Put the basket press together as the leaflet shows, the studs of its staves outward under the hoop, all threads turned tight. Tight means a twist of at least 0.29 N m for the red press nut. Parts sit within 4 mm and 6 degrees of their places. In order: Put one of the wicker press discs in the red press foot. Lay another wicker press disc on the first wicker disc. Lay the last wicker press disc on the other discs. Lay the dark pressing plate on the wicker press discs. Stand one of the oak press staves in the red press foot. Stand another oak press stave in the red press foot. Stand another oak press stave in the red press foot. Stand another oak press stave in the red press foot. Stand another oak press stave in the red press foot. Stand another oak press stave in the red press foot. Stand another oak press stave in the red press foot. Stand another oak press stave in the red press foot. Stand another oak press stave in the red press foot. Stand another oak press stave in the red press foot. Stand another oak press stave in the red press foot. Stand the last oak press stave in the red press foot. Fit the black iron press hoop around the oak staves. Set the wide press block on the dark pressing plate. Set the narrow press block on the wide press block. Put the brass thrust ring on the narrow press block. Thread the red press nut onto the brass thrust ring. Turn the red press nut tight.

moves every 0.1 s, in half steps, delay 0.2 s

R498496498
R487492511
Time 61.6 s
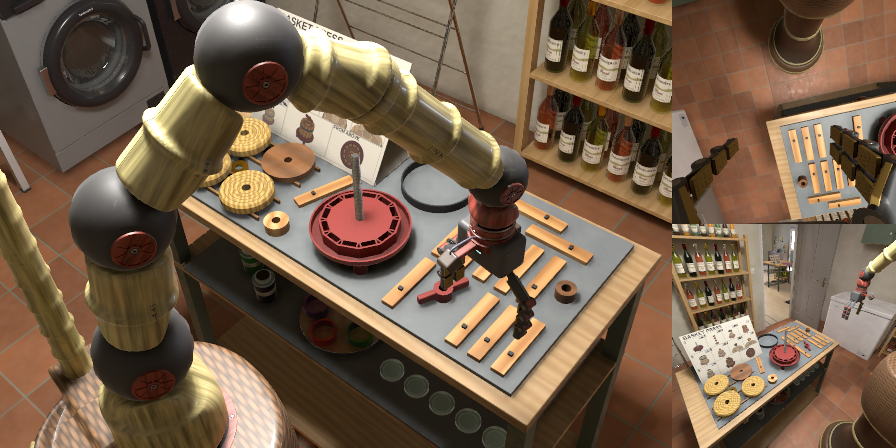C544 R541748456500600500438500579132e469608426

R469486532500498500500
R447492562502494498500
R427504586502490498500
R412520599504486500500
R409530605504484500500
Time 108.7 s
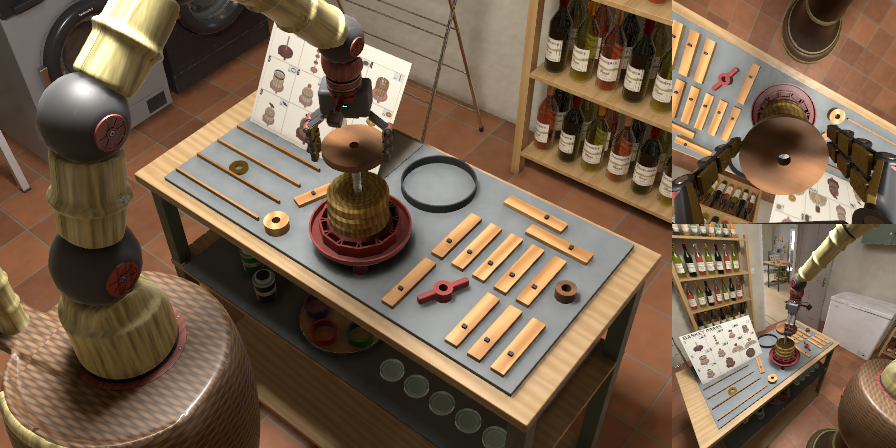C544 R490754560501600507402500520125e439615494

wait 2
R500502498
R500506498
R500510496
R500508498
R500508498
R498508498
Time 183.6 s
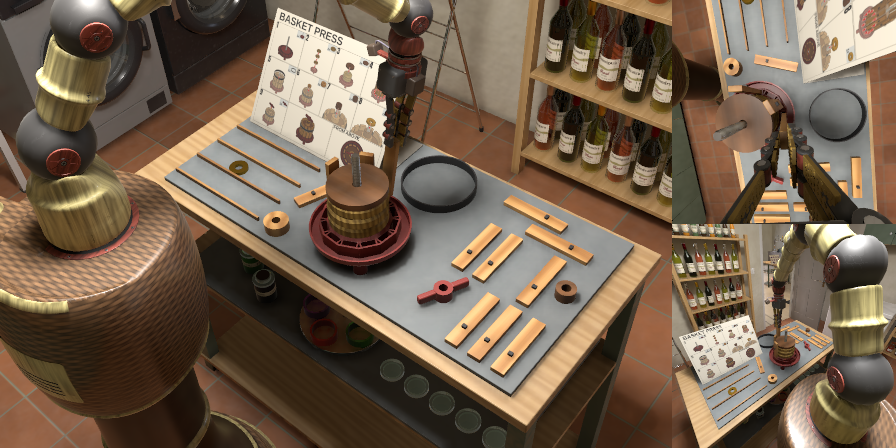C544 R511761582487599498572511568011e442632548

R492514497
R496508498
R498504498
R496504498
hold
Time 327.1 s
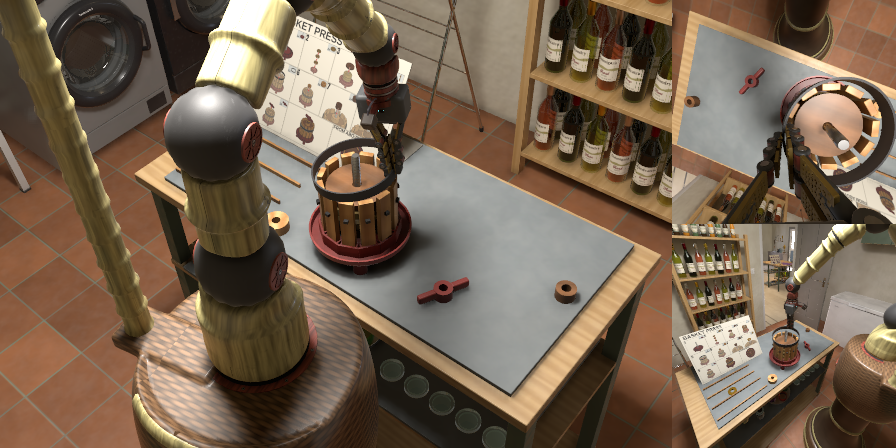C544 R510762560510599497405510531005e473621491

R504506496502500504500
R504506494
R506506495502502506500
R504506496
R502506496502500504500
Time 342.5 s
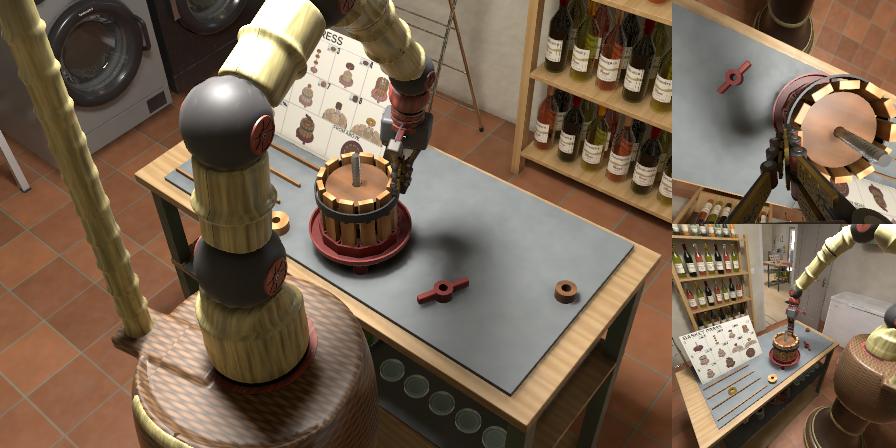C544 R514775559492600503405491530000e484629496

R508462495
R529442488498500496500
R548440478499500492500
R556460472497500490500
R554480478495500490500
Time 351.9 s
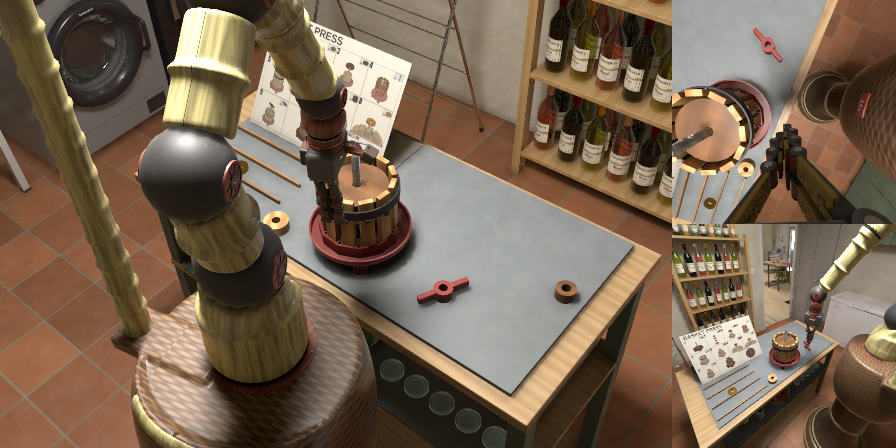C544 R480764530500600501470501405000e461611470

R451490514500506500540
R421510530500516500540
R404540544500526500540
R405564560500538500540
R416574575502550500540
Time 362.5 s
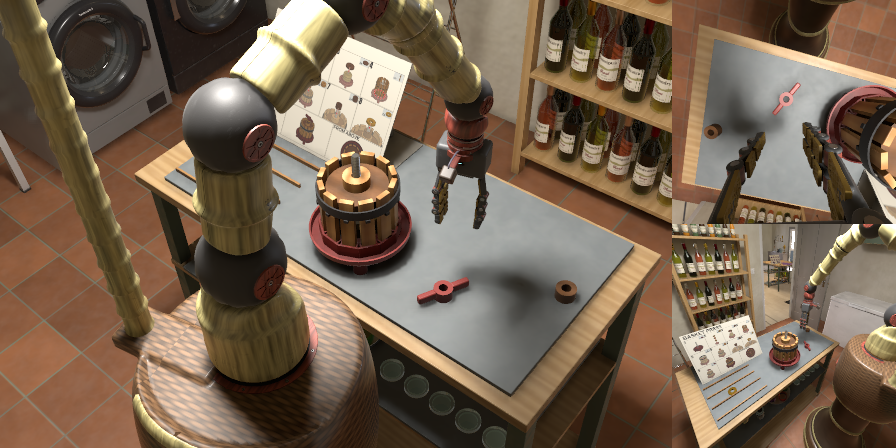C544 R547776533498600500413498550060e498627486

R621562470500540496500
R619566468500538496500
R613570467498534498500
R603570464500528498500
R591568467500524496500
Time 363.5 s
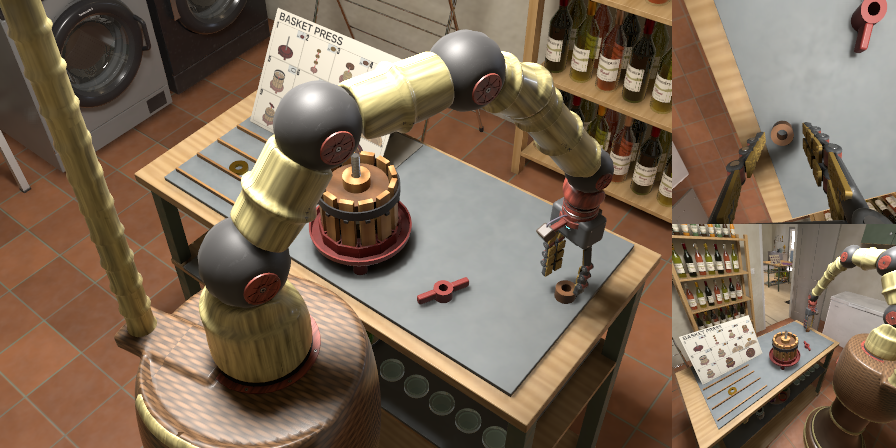C544 R594806519499600500445499584060e532659486

hold
hold
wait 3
R496496502
R494496502
hold
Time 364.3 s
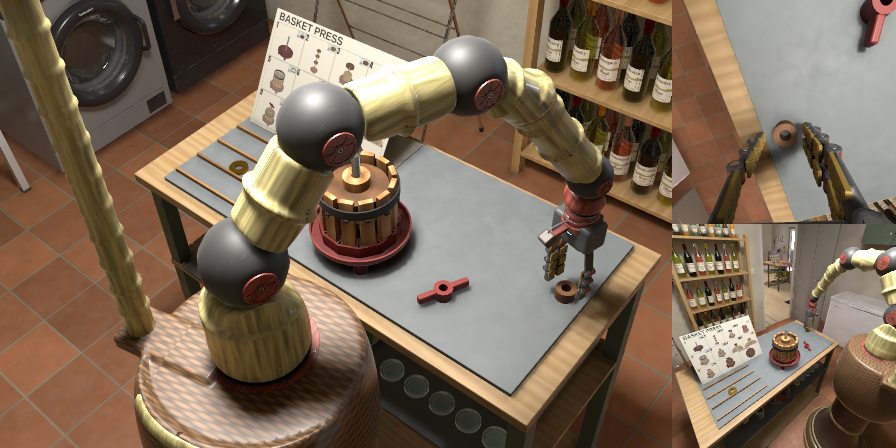C544 R594808519500600500445500583060e533660486

hold
hold
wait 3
R500512502
R502528502
R500532502
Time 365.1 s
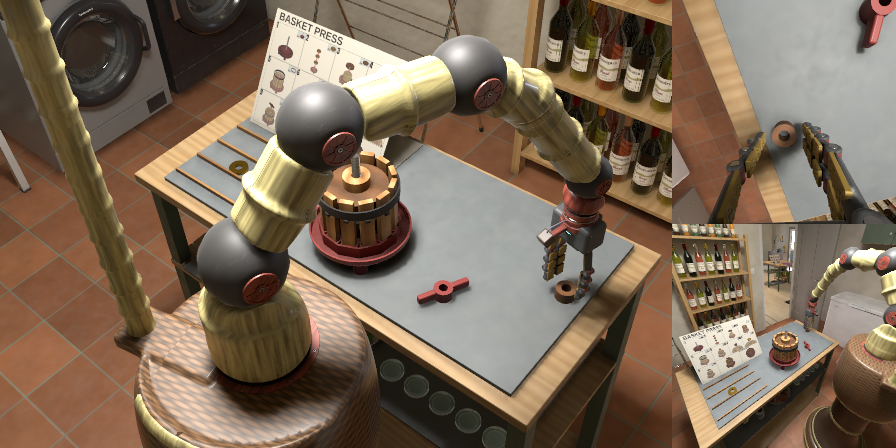C544 R594808520500600500445500583060e533660486

R500522500
R498508500
hold
hold
R496496498500502500472
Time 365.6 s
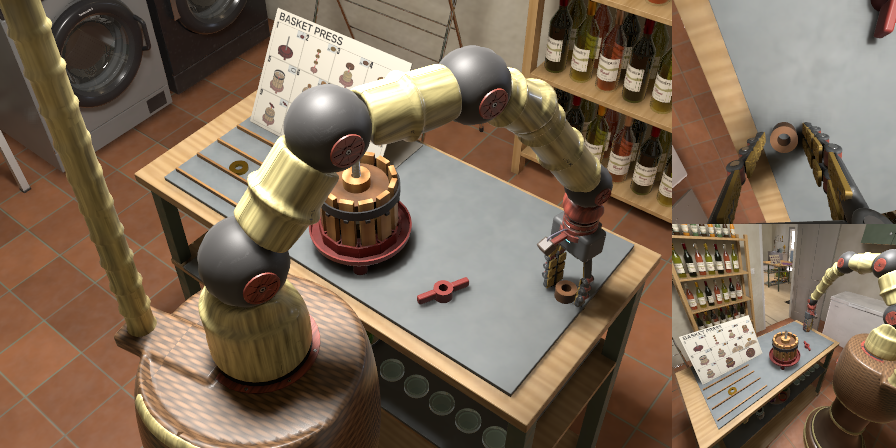C544 R594814520500600500445500583060e534665487

hold
R498498500
hold
hold
hold
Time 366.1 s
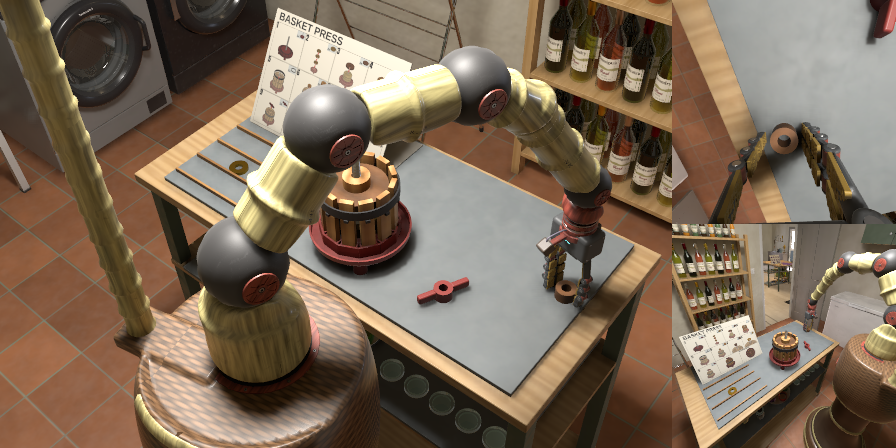C544 R594814520500600500446500584050e534665487

hold
hold
hold
hold
hold
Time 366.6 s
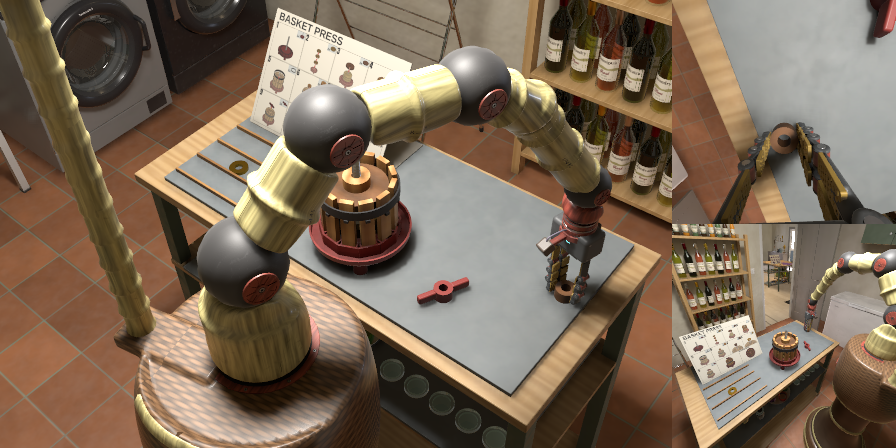C544 R594814520500600500446500584040e534665487

hold
R496466498
R492436501
R464412517
R427414532
R402418544
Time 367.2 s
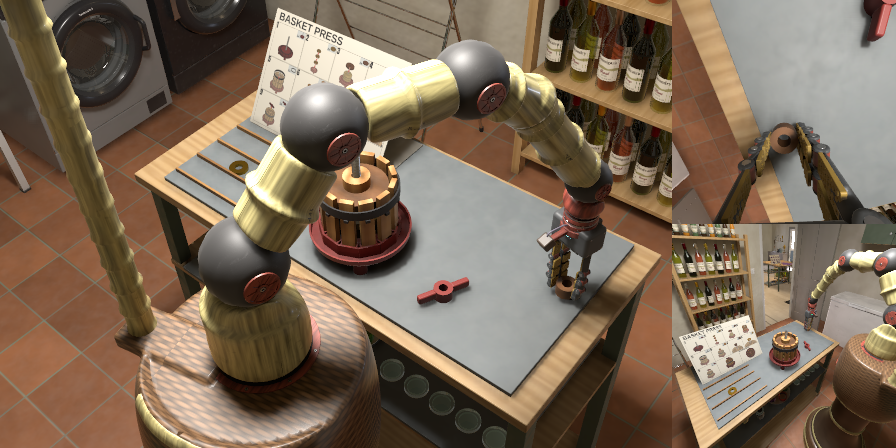C544 R594807521500600500446500584040e530657486

R392422549
R387428551e424442518
R389428551e425444514
R390426549e425448512
R392422549
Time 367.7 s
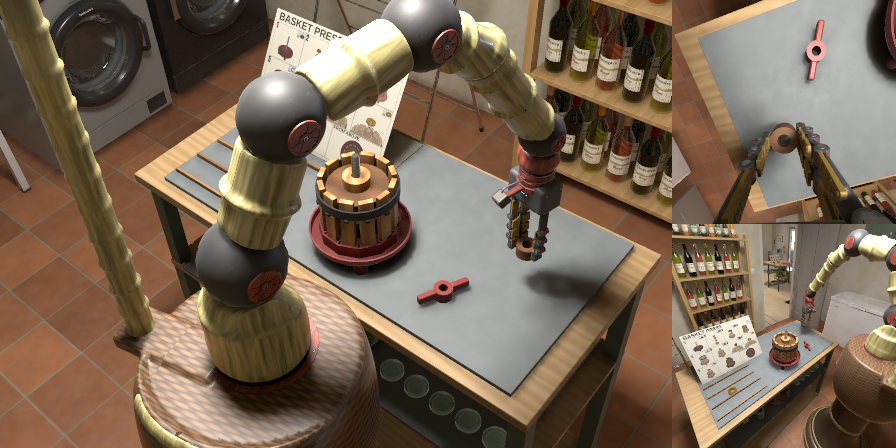C544 R569787532501600500446500584040e511638489

R390424549
R389424551
R389424551
R390426549
R389426551
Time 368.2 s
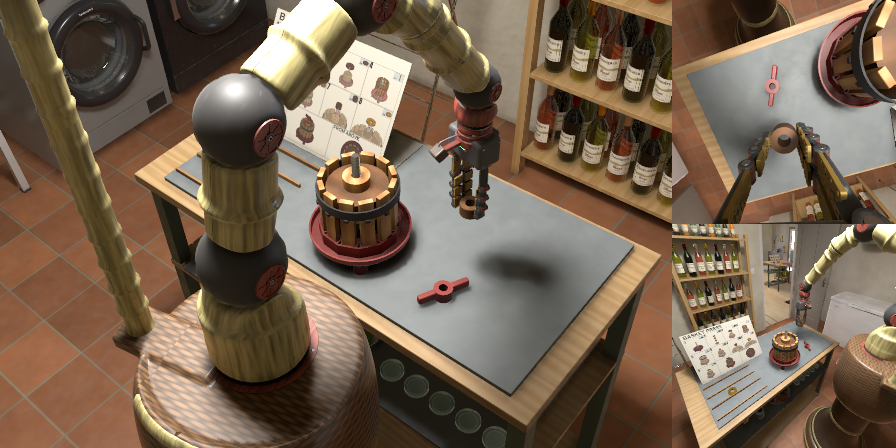C544 R541769545501600500446500584040e491624489

R389428551
R387434551
R387440551
R389448551
R398462548500500502500
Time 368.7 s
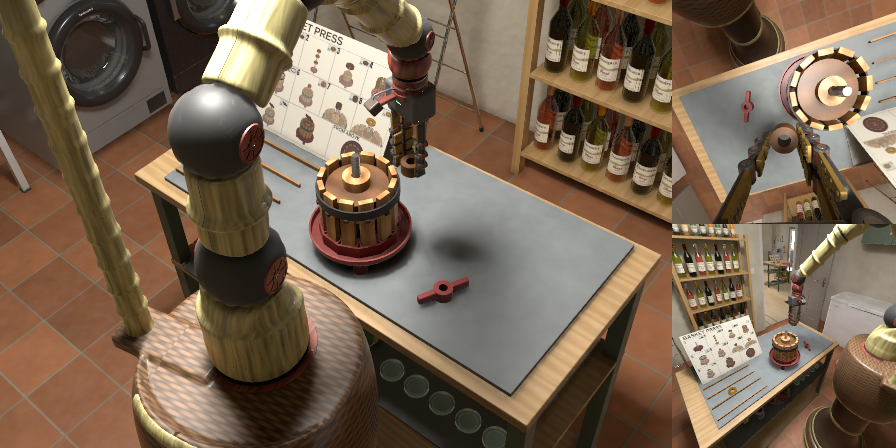C544 R513752557500600500446500584040e474615486

R421486536
R448506524
R475514510
R494512502
hold
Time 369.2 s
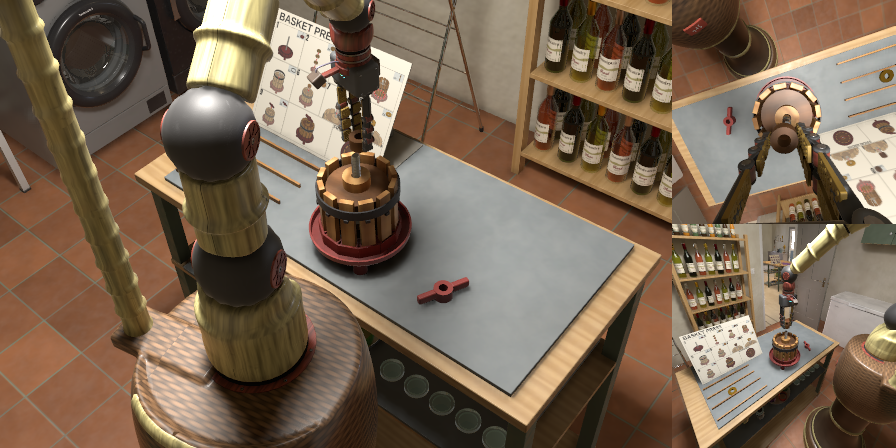C544 R492748567500600499445501584040e467614489

R500500496
hold
hold
hold
hold
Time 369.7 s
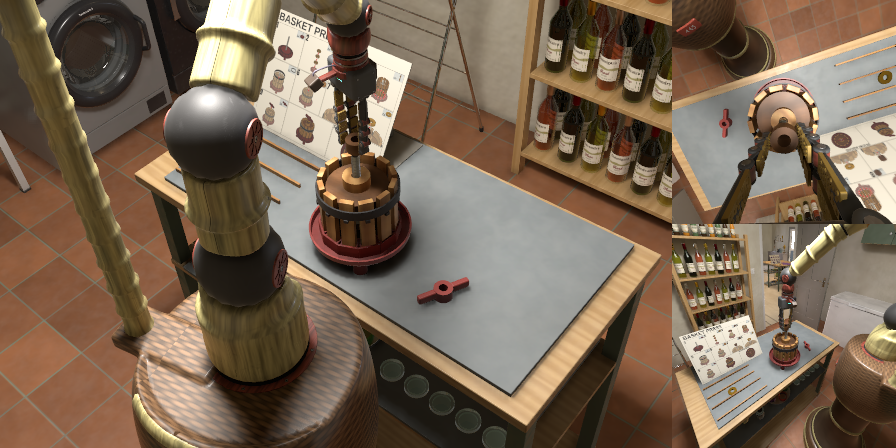C544 R492749567500600500445500584040e467614489

hold
R504496494
R504496494
hold
R502498496
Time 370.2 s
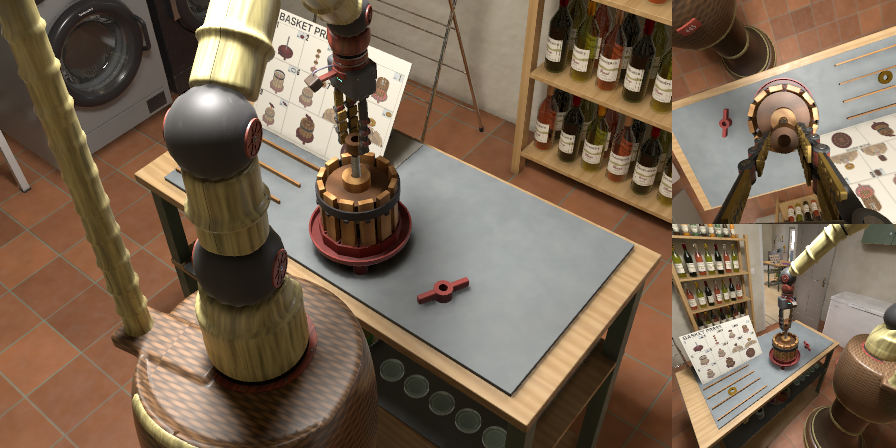C544 R493749567500600500446500584040e468614489

hold
hold
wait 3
R498498496
R497500494
R493504491
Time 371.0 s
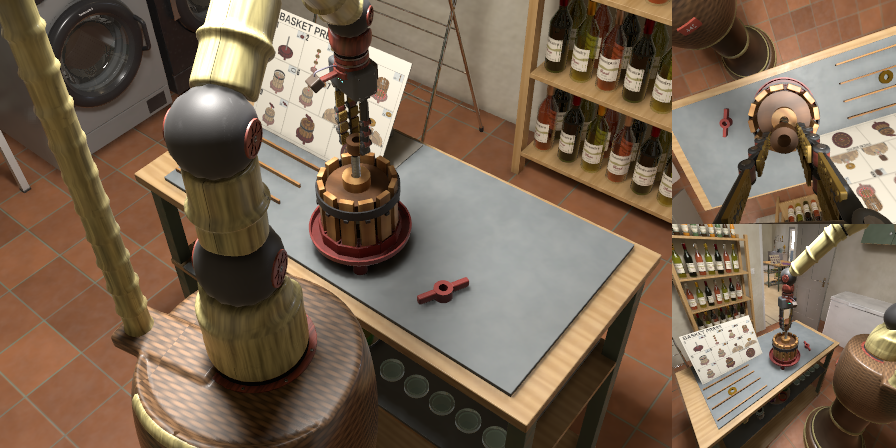C544 R493749567500600500445500584040e468614489

R493504489502500502500
R495502492
hold
R500502496
R502506496
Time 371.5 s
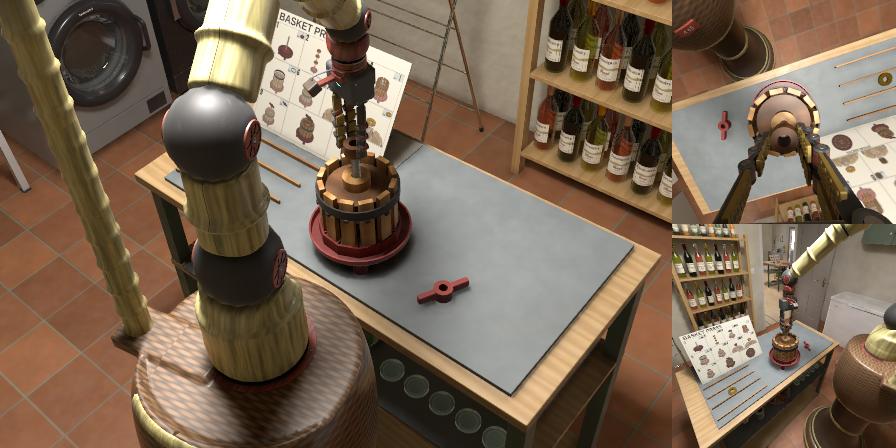C544 R491751566499600500446499584040e467614489

R500510496
R500508498
R500508498
R500506496
R500502496
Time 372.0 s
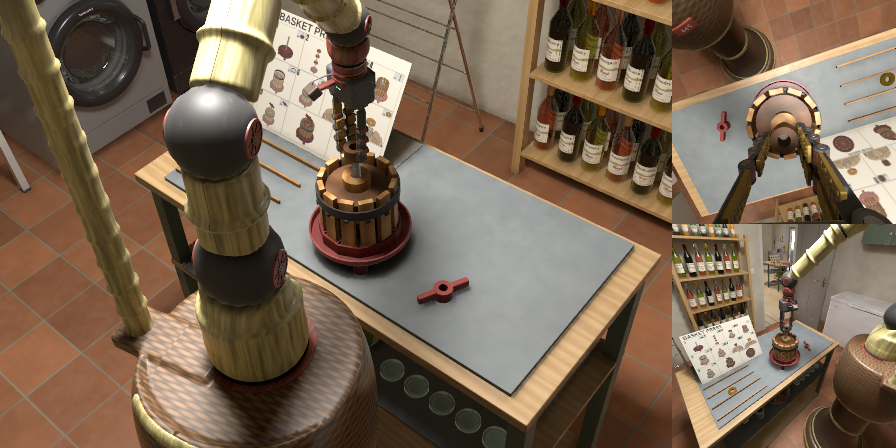C544 R491753566499600500446499584040e468616490

hold
hold
hold
R500518496
R500540496
R500552496
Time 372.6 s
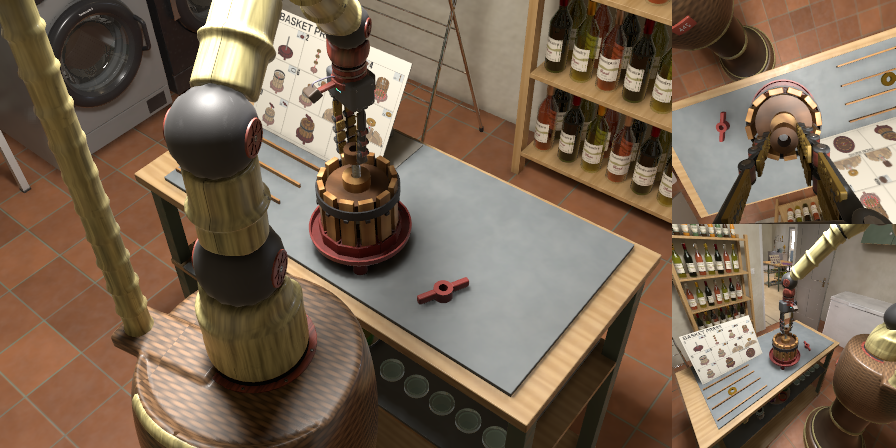C544 R491755566499600500446499584040e468616491

R500544498
R500528496
R500512496500500500513
hold
R500498496
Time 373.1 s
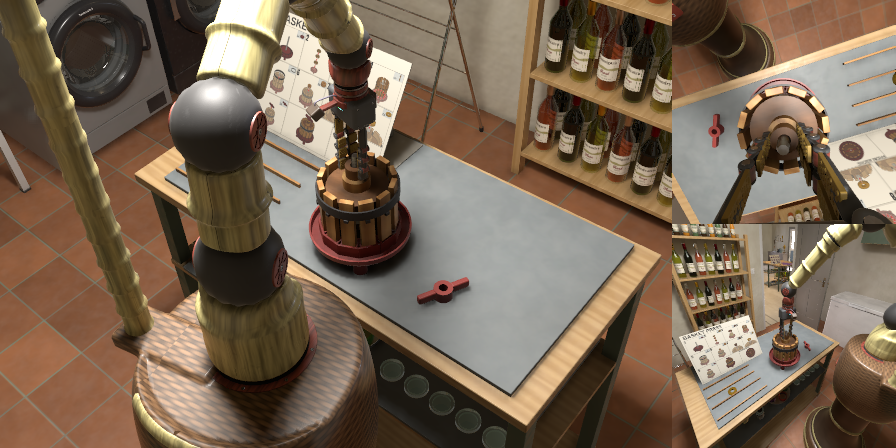C544 R491765566499600500446499584040e470621496

hold
hold
hold
hold
hold
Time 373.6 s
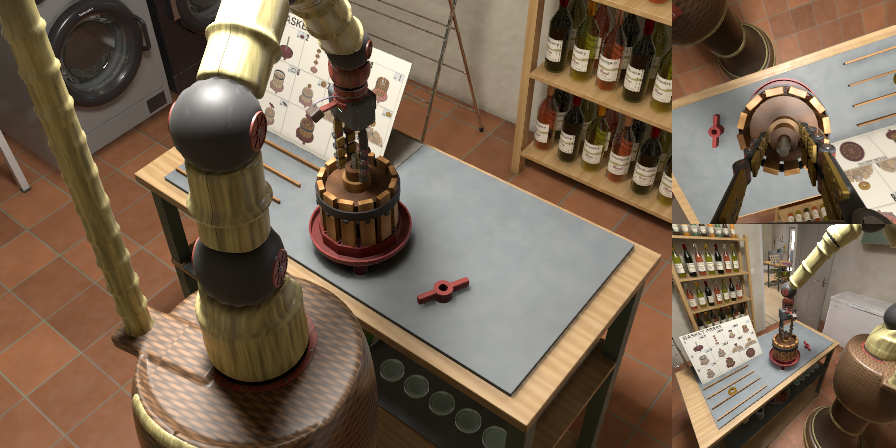C544 R491765566499600500446500584053e470621496

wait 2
R500468498500498500513
R502440500500494500500
R509428515502470500500
R514446527502444500500
R507472541500426500500
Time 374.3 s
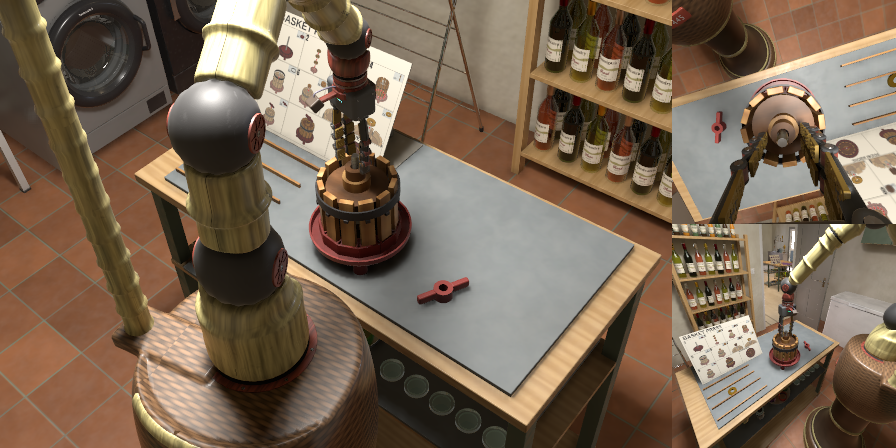C544 R491757567499600500439499579059e468617492

R493498542500422500500
R478512542500420500500
R469516538502420500500
R463518535502420500500
R459520535502422500500
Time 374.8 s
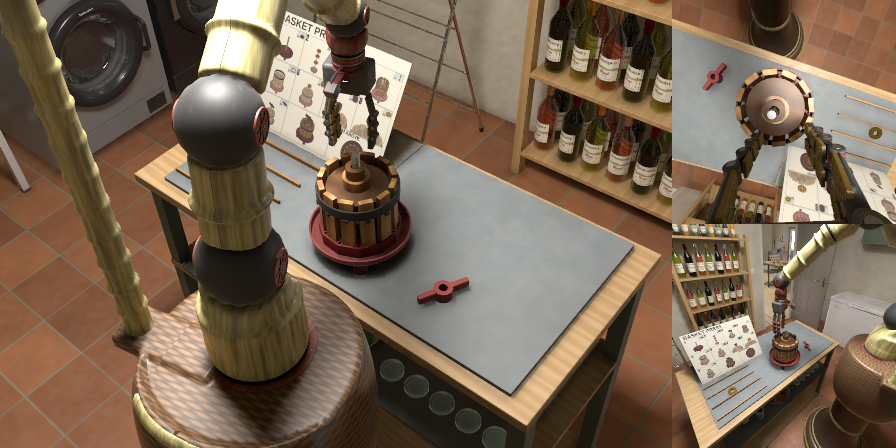C544 R489756578499600499403499523066e468620499

R457524535502422500500
R453528536502422500500
R451530536502420502500
R447530538502420502500
R445530538502420500500
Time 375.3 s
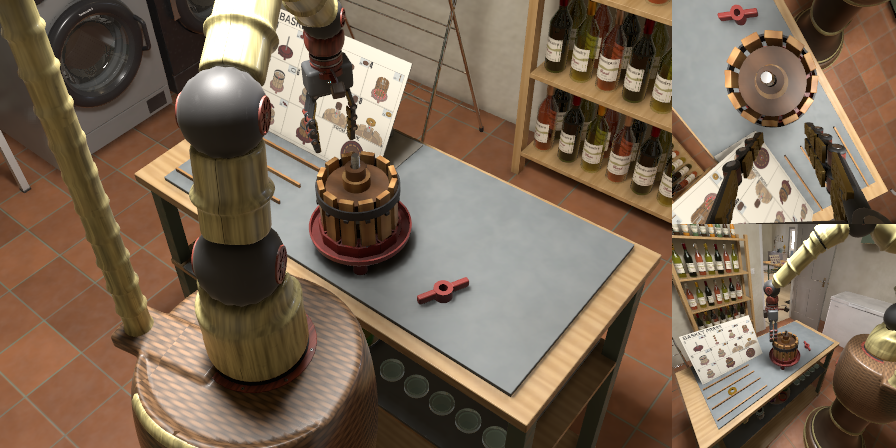C544 R477763588499600500411499455066e464626509

R443530539502422500500
R441532539502422500500
R438536541502422502500
R434538543502420502500
R432540545502420502500
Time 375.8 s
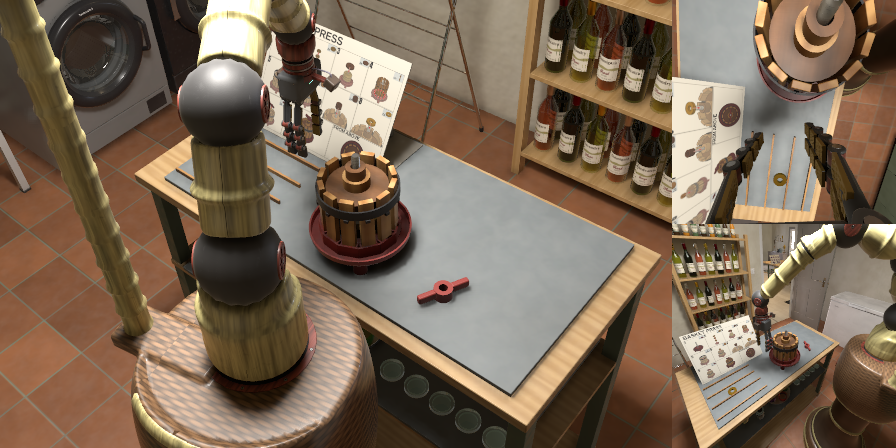C544 R462772599499600499460499408066e458635519

R428542546502420500500
R426544548504422500500
R422548552504422502500
R417552555502422502500
R413556561502422500500
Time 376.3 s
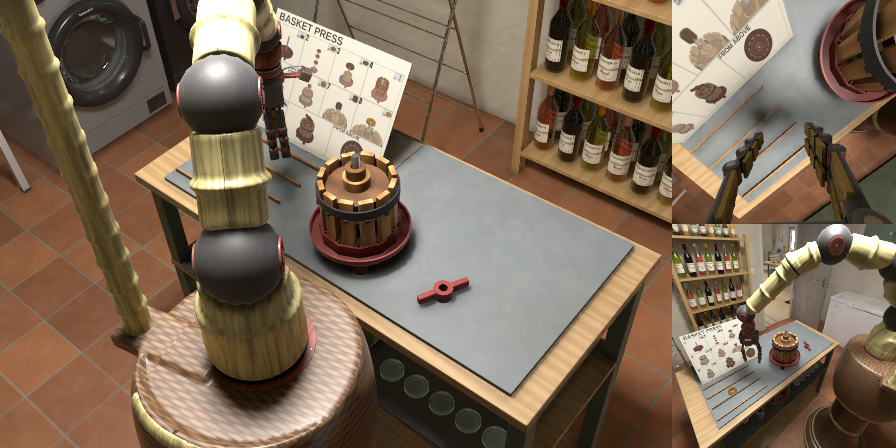C544 R443784612500600499529500404066e448648530

R410562565502424500500
R415562563502430502500
R425560558504442502500
R444552546504462502500
R463542531504482502500
